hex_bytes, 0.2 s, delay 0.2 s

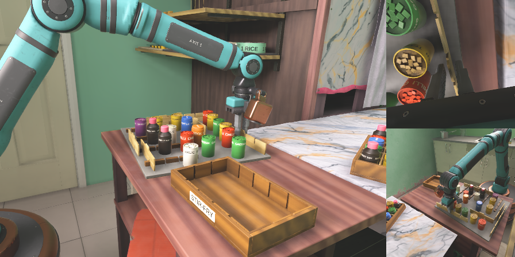R 173 300 916, 0 100 0, 90 0 43, 18. Camera 347, 1 31 95, 100 -2 0

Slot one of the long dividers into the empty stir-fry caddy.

7FA7FC809800800800D58
